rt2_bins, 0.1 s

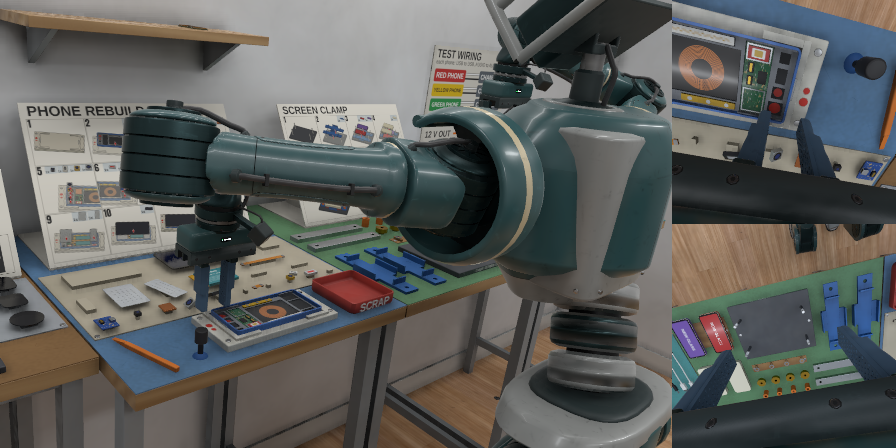R 312 -272 271, 0 0 -100, 0 100 0, 110. L 378 322 40, 0 1 -100, 1 100 1, 29. Base. Camera -346 793 460, 68 -67 -31, -67 -73 11

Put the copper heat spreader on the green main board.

0 128 128 128 128 128 128 0 141 136 127 128 128 128 187 128 128 128
